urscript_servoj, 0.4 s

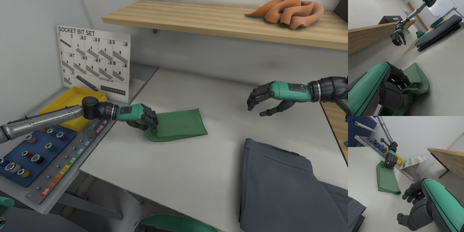R joints 52 66 -47 93 129 -62 -73, 502 -219 930, 10 39 -92, 18 90 40, 34, tips 14 22 124, 21 71 126, 4 71 125, -12 72 122, -27 74 109. L joints 53 67 -71 98 150 -45 -97, 450 156 833, 10 -52 -85, -17 83 -53, 15, tips 15 -32 125, 21 -62 125, 4 -62 126, -13 -62 122, -28 -62 110. Torso joints 239. Base. Head 8 42. Camera 138 12 1287, 64 10 -76, 14 -99 -2
servoj([0.9058, 1.1495, -0.8228, 1.6222, 2.2492, -1.0831, -1.2776]) # right
rq_move(165) # right
set_thumb([0.014, 0.022, 0.124]) # right
set_index([0.021, 0.071, 0.126]) # right
set_middle([0.004, 0.071, 0.125]) # right
set_ring([-0.012, 0.072, 0.122]) # right
set_little([-0.027, 0.074, 0.109]) # right
servoj([0.9183, 1.1757, -1.2369, 1.7047, 2.6176, -0.7783, -1.6981]) # left
rq_move(214) # left
set_thumb([0.015, -0.032, 0.125]) # left
set_index([0.021, -0.062, 0.125]) # left
set_middle([0.004, -0.062, 0.126]) # left
set_ring([-0.013, -0.062, 0.122]) # left
set_little([-0.028, -0.062, 0.110]) # left
set_torso([0.239])
set_base([0.000, 0.000, 0.0000])
set_head([0.1404, 0.7333])

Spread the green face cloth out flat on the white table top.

set_thumb([0.015, 0.022, 0.124]) # right
set_ring([-0.012, 0.071, 0.121]) # right
set_little([-0.027, 0.073, 0.109]) # right
servoj([0.8895, 1.2069, -1.2147, 1.6871, 2.6453, -0.8199, -1.7373]) # left
rq_move(182) # left
set_thumb([0.015, -0.025, 0.124]) # left
set_index([0.021, -0.069, 0.126]) # left
set_middle([0.004, -0.069, 0.126]) # left
set_ring([-0.013, -0.069, 0.122]) # left
set_little([-0.028, -0.071, 0.110]) # left
set_base([0.000, 0.000, -0.0001])
set_head([0.1385, 0.7329])
